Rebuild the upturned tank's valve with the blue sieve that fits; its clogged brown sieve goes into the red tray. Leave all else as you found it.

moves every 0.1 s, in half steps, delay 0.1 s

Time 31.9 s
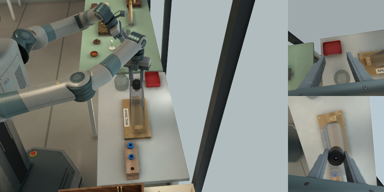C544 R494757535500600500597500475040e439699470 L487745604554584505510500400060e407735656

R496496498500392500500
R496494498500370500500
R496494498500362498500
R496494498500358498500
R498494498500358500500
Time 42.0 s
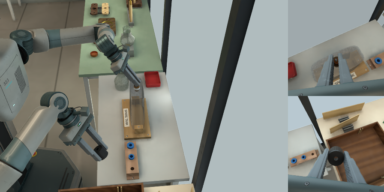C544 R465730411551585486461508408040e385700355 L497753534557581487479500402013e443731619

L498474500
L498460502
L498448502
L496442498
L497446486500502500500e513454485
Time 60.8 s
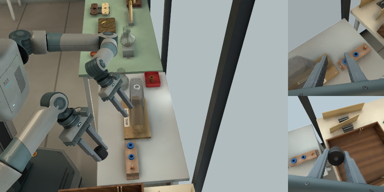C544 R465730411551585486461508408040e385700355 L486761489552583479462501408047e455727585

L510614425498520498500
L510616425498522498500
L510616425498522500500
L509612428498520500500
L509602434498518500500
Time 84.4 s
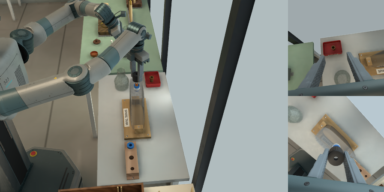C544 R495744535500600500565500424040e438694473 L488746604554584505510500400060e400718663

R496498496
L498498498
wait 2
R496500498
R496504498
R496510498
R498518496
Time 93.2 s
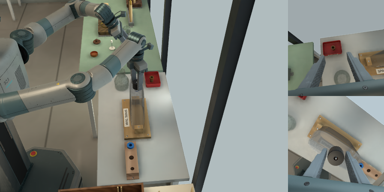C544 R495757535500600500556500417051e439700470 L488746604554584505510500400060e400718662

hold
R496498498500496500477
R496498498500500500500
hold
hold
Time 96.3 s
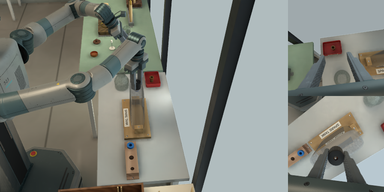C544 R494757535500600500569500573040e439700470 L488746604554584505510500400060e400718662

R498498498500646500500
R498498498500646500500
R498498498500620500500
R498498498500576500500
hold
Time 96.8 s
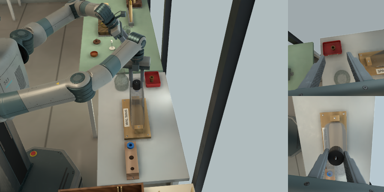C544 R494757535500600500598500481040e439700470 L488746604554584505510500400060e400718662

hold
hold
hold
R498498498500500500511
hold
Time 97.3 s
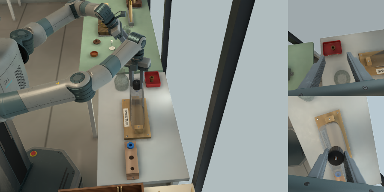C544 R494757535500600500594500466040e439700470 L488746604554584505510500400060e400718662

R496498498
hold
R494498498500492498500
R496498498500454498500
R496498498500410500500
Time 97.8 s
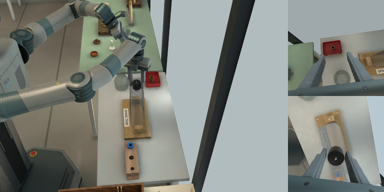C544 R494757535500600500595500468051e439700470 L488746604554584505510500400060e400718662

R496498496500376500500
R496498498500362500500
R496498498500358500500
R498498498500356500500
R498498498500356500500
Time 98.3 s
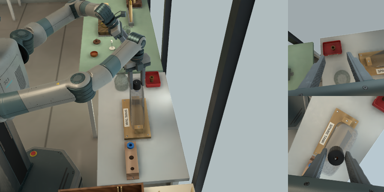C544 R494757535500600500585500552051e440700469 L488746604554584505510500400060e400718662

R498498498500356500500
R496498498500356500500
R496498498500356500500
R496498498500356500500
R496498498502356500500
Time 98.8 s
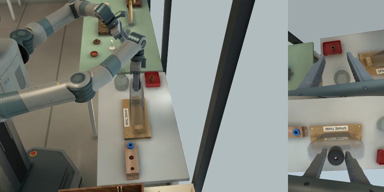C544 R495757534500600500499500600051e439700470 L488746604554584505510500400060e400718662

R496498498502354500500
R498498498502354500500
R498496498500356498500
R496496498500356498500
R496496498500356500500
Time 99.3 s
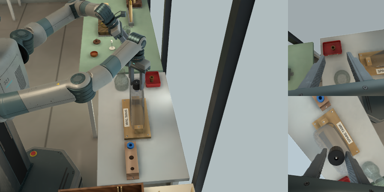C544 R495757535500600500414500551051e440700470 L488746604554584505510500400060e400718662

R496498498500356500500
R496498498500356500500
R496498498500354500500
R496498498500354500500
R496498498500356500500
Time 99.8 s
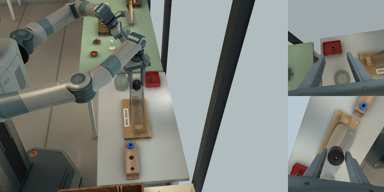C544 R494757534500600500412500453051e440700469 L488746604554584505510500400060e400718662

R496498498500356500500
R498498498500356500500
R498498498500356500500
R498498498500356500500
R496498498500356500500
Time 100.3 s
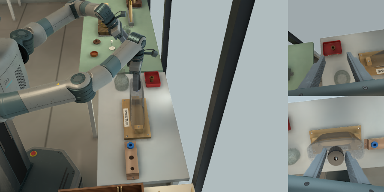C544 R495757534500600500495500400051e440701470 L488746604554584505510500400060e400718662

R496498498500362500500
R496498498500400500500
hold
hold
R496498498500494498477
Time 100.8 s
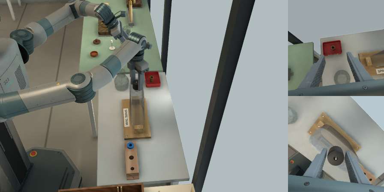C544 R495757534500600500563500422051e440701470 L488746604554584505510500400060e400718662

hold
hold
hold
R496498498500508500500
R496498498500546500500
R496498498500590500500
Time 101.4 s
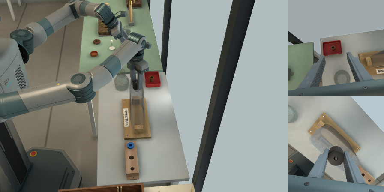C544 R494757535500600500564500423039e440701470 L488746604554584505510500400060e400718662

R496498498500624500500
R496498498500638500500
R496498498500642500500e497506510
R496498498500644500500
R496498498500644500500
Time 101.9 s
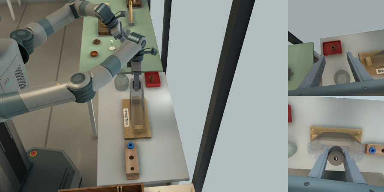C544 R494757535500600500490500400039e439700470 L488746604554584505510500400060e400718662

R498498498500646500500
R498498498500646498500
R498498498500646498500
R498498498500644500500
R498498498500644500500
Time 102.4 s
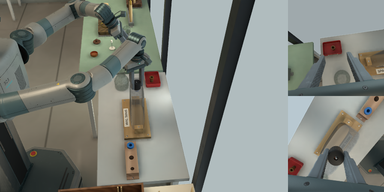C544 R494757535500600500410500457039e439701470 L488746604554584505510500400060e400718662

R498498498500644498500
R498498498500644498500
R498498498500646500500e498506506
R498498498500646500500
R498498498500644500500
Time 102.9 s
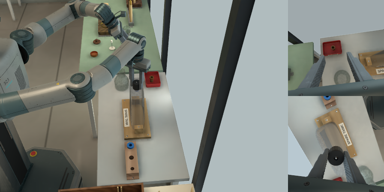C544 R494758535500600500411500546039e439700470 L488746604554584505510500400060e400718662

R498498498500644500500
R498498498500644500500
R498498498500646500500
R498498498500644500500
R498498498500644500500
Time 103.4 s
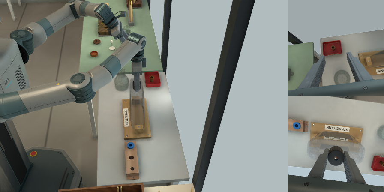C544 R494758535500600500504500600039e440700469 L488746604554584505510500400060e400718662

R498498498500644500500
R498498498500646500500
R498498498500646500500
R498498498500644500500e497504510
R496498498500644500500
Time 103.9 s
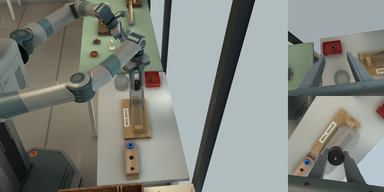C544 R494758535500600500588500548039e439700469 L488746604554584505510500400060e400718662

R496498498500636500500
R496498498500600500500
hold
hold
R498498498500506500500
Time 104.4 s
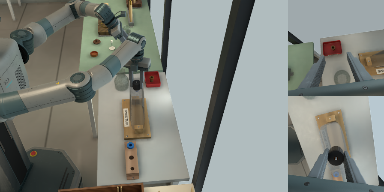C544 R494758535500600500595500469039e439700470 L488746604554584505510500400060e400718662

hold
hold
hold
R498498498500500500512
hold
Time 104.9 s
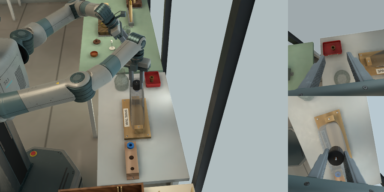C544 R495758535500600500594500466042e439700470 L488746604554584505510500400060e400718662

R496498498
hold
R494496498500476500500
R496496498500434500500
R496498498500396500500
R498498498500374500500
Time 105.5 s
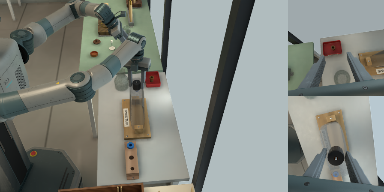C544 R494758535500600499598500478051e439700470 L488746604554584505510500400060e400718662

R496498498500364500500
R496498498500362500500
R496498498500362500500
R496498498502362500500
R496498498502362500500
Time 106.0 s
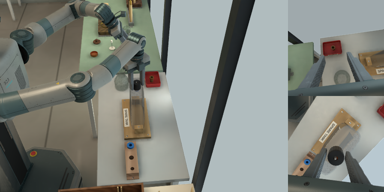C544 R495758535500600499576500565051e439700470 L488746604554584505510500400060e400718662

R496498498500360500500
R498498498500360500500
R498498498500360500500
R496498498500362500500
R496498498500362500500
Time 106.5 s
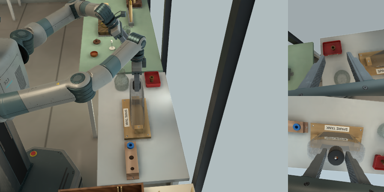C544 R495758535500600500487500599051e439700470 L488746604554584505510500400060e400718662

R496498498500362500500
R496498498500362500500
R496498498500360500500
R496498498502360500500
R498498498502360500500
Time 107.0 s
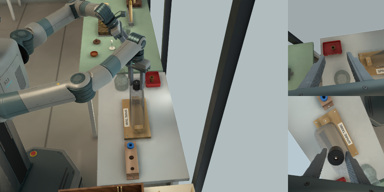C544 R494758535500600500410500544051e439700470 L488746604554584505510500400060e400718662

R498498498500362500500
R498498498500362500500
R496498498500362500500
R496498498500362500500
R496498498500362500500
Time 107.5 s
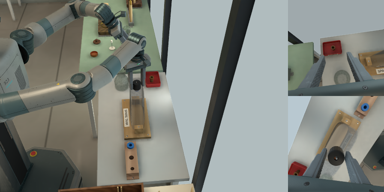C544 R495758535500600500409500458051e439701470 L488746604554584505510500400060e400718662

R496498498500362500500
R496498498500360500500
R496498498500384500500
R496498498500426500500
hold
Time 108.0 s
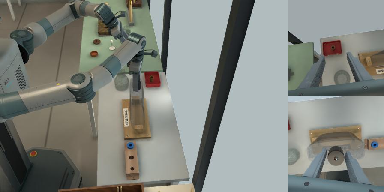C544 R494758535500600500492500400051e440701470 L488746604554584505510500400060e400718662

hold
R498498498500498500477
hold
hold
hold
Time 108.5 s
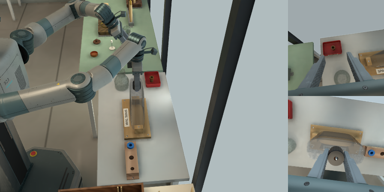C544 R494758535499600499507500400040e439701470 L488746604554584505510500400060e400718662

R496498498500524498500
R496498498500566498500
R496498498500604498500
R496498498500626498500
R496498498500634498500
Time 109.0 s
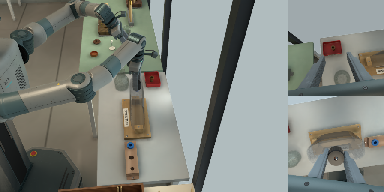C544 R494758535500600500470500405040e439701470 L488746604554584505510500400060e400718662

R496498498500638500500e499508510
R496498498500638500500
R498498498500638498500
R498498498500638498500
R498498498500638498500
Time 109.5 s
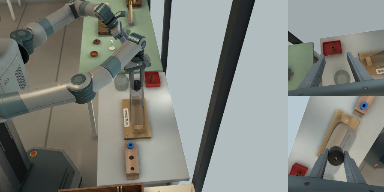C544 R494758535500600500404500471040e440701470 L488746604554584505510500400060e400718662

R498498498500638500500
R498498498500638500500
R498498498500640500500
R498498498500640500500
R498498498500638500500
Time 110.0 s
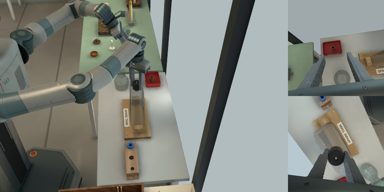C544 R494758535500600500423499563040e440701469 L488746604554584505510500400060e400718662

R498498498500638500500
R498498498500638500500
R498498498500638500500
R498498498500638500500
R498498498500638500500
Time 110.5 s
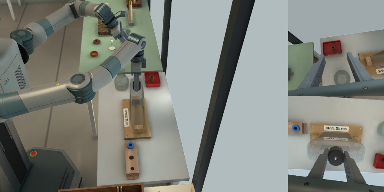C544 R494758535500600500510500600040e440701469 L488746604554584505510500400060e400718662

R498498498500616500500e499508512
R498498498500576500500
hold
hold
hold
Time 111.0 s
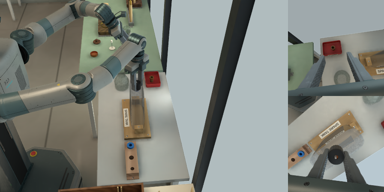C544 R495758534500600500564500577040e440701469 L488746604554584505510500400060e400718662

hold
R494498502500548500500
R494498502500584500500
R494498500500582500500
R496498498502552500500
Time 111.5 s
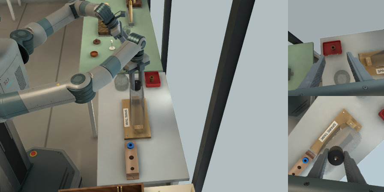C544 R494758535500600500582500557041e440701470 L488746604554584505510500400060e400718662

R498498498
hold
hold
hold
R498498496500506500525
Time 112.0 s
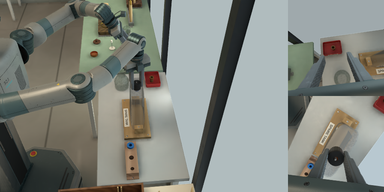C544 R494758535500600500589500546039e440701469 L488746604554584505510500400060e400718662

hold
hold
hold
R496492500500500500500
R496484500500498500500
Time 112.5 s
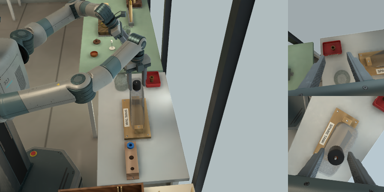C544 R495758534500600500590500544064e440701469 L488746604554584505510500400060e400718662

R496468498500494498500
R496446498500490498500
R489428489500484500500
R480416478500478500500
R465420463500474500500
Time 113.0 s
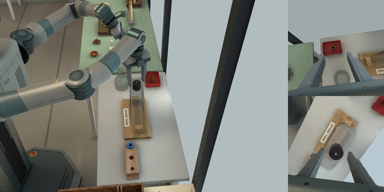C544 R494749534500600500587500549064e439697470 L488746604554584505510500400060e400718662

R456430449500472500500
R454446444500474500500e501466426
R460462451500478500500e499466438
R470478466e499478462
R481490483500492502500e497488484
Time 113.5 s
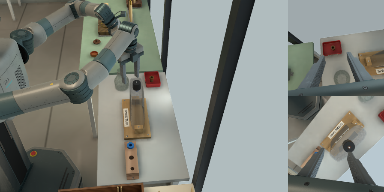C544 R487738525501600500577499564064e439688457 L488746604554584505510500400060e400718662

hold
hold
hold
hold
hold
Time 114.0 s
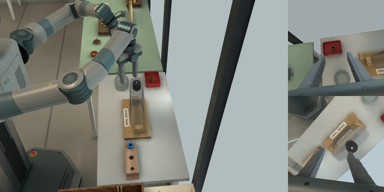C544 R485737524500600500575500566064e439686454 L488746604554584505510500400060e400718662

hold
hold
hold
hold
hold
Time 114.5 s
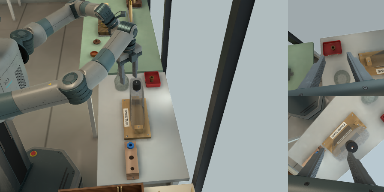C544 R485737524500600500575500566064e439686454 L488746604554584505510500400060e400718662

hold
hold
hold
hold
hold
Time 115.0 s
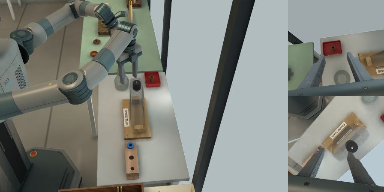C544 R485737524500600500575500566064e439686454 L488746604554584505510500400060e400718662

done
